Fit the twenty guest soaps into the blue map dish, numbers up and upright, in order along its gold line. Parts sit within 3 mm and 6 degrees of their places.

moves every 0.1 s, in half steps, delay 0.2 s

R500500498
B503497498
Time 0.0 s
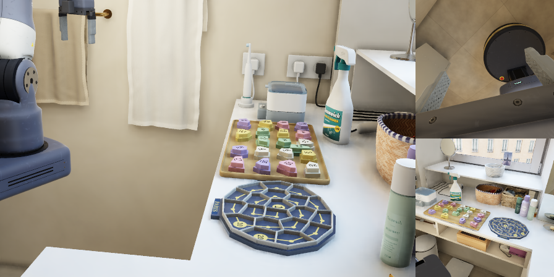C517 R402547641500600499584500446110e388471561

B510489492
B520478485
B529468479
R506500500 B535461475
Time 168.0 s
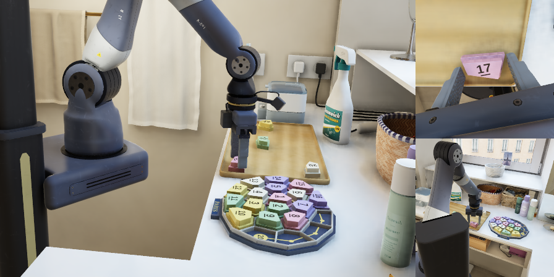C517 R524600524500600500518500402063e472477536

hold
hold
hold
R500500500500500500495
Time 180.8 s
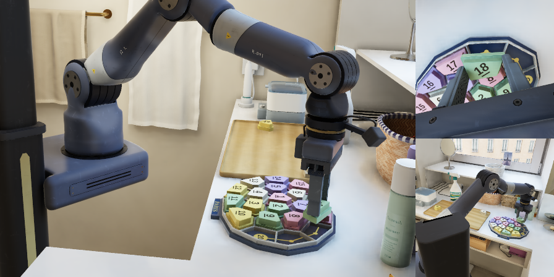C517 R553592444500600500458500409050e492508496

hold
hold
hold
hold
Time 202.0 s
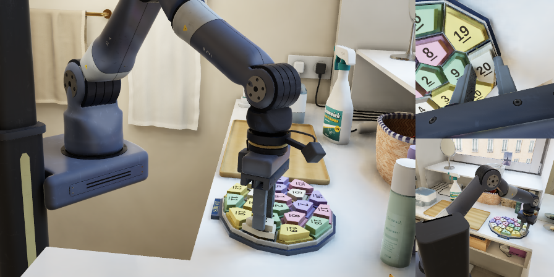C517 R529598439500600500458500409028e480499494

R498508500
R500506500500500500510
R498502500500500500504
hold
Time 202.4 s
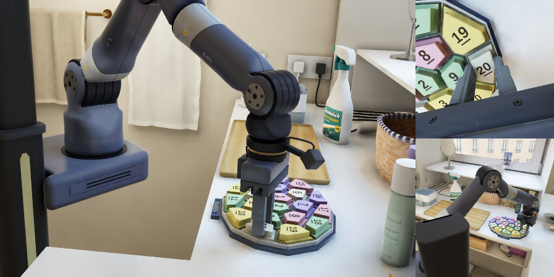C517 R529599439500600500458500409033e480500493

hold
hold
hold
hold
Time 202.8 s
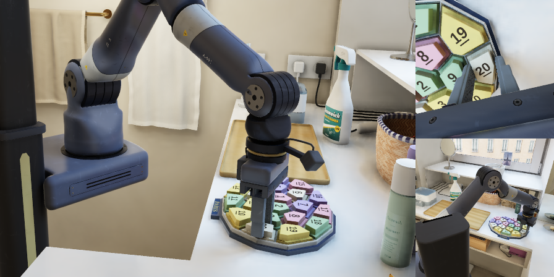C517 R529600439500600500458500409032e480500493

hold
hold
R500498504
hold
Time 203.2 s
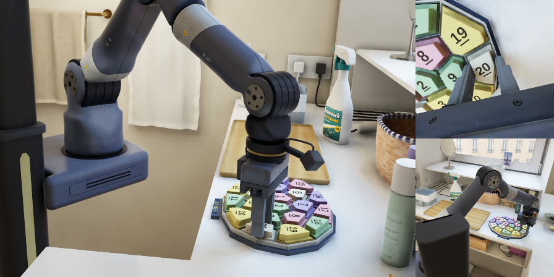C517 R529600439500600500458500409032e480500493

hold
hold
R500478502
R499458504500498500540
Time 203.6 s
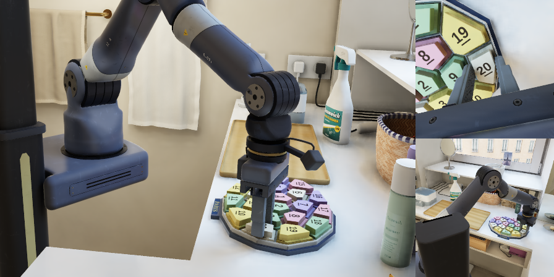C517 R529599439500600500458500409032e480499494

R497448510500490500540
R496448521500480500540
R494446531500470500540
R492440537500466500540
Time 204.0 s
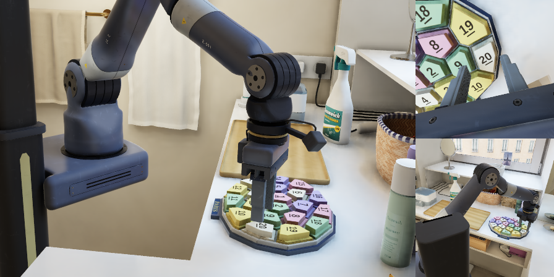C517 R529588442500600500468500405059e478495497

R491436539500464500540
R491440539500466500538
R491440541500466500500
R489442544500464502500
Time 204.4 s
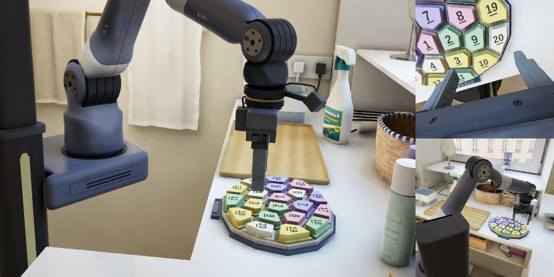C517 R527575450500600500494500400095e472487505

R489442546500464500500
R490444548500466500500
R490448548500464500500
R491458545500466500500
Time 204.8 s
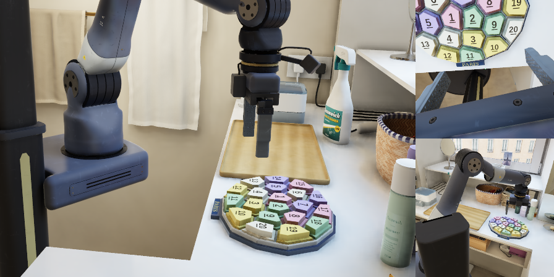C517 R524563460500600500521500402110e467480514

R492474537500472502500
R493488527500478502500
R496498515500488500500
hold
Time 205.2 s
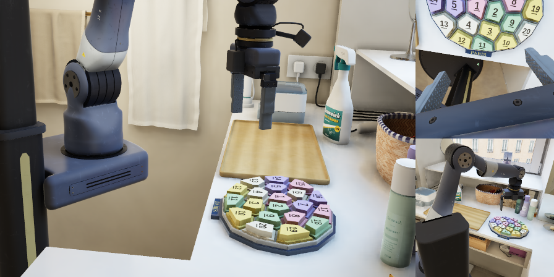C517 R523558467500600500540500408110e463477520

hold
hold
R500498500
hold
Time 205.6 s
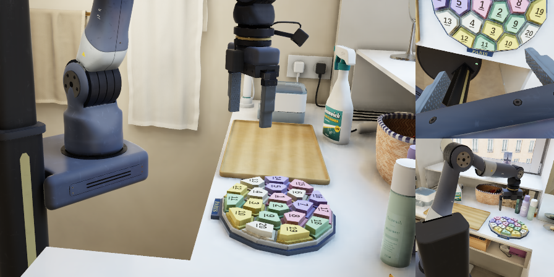C517 R523558467500600500540500408110e462476521

hold
hold
hold
hold
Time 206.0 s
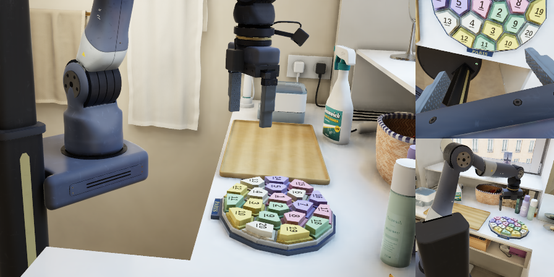C517 R523558467500600500540500408110e462476520

hold
hold
hold
hold
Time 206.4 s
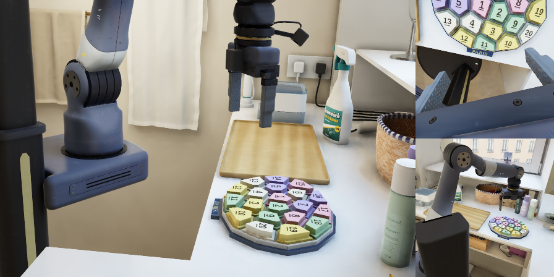C517 R523558467500600500540500408110e462476520

hold
hold
hold
hold
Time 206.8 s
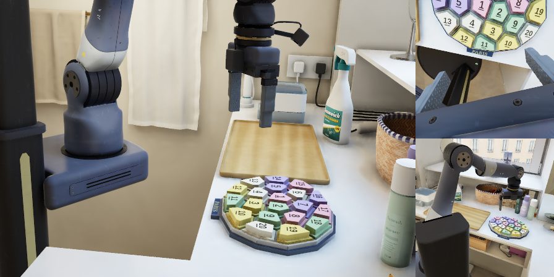C517 R523558467500600500540500408110e462476520

done
